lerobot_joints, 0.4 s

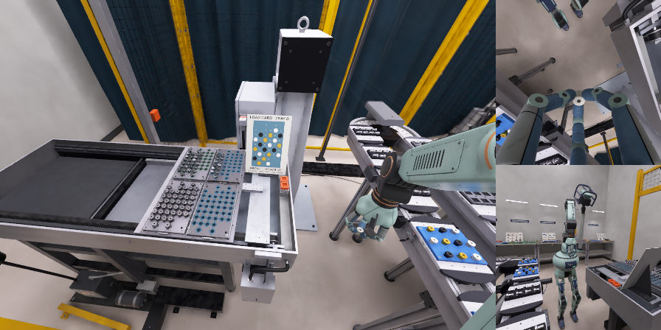R joints 20 6 123 2 45 -44, 344 -132 104, -1 -1 -100, 93 38 -1, 13, tips 0 -13 146, 13 8 145, -13 7 145. Torso joints 302. Base. Camera 54 211 626, 75 1 -66, 2 -100 0
{"j1.pos": 20.4, "j2.pos": 6.2, "j3.pos": 123.2, "j4.pos": 1.8, "j5.pos": 45.3, "j6.pos": -43.8, "grip.pos": 9, "thumb_x.pos": 0.0, "thumb_y.pos": -13.2, "thumb_z.pos": 145.6, "index_x.pos": 12.6, "index_y.pos": 7.7, "index_z.pos": 145.3, "middle_x.pos": -13.0, "middle_y.pos": 7.3, "middle_z.pos": 145.3, "t1.pos": 301.9, "forward.pos": 0.0, "left.pos": 0.0, "turn_left.pos": 0.0}

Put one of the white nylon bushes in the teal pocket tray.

{"j1.pos": 6.5, "j2.pos": 10.0, "j3.pos": 117.3, "j4.pos": 0.7, "j5.pos": 46.6, "j6.pos": -37.1, "grip.pos": 0, "thumb_x.pos": 0.0, "thumb_y.pos": 0.8, "thumb_z.pos": 137.8, "index_x.pos": -4.5, "index_y.pos": -3.3, "index_z.pos": 134.3, "middle_x.pos": 4.9, "middle_y.pos": -2.7, "middle_z.pos": 134.3, "t1.pos": 301.9, "forward.pos": 0.1, "left.pos": 0.0, "turn_left.pos": 0.0}
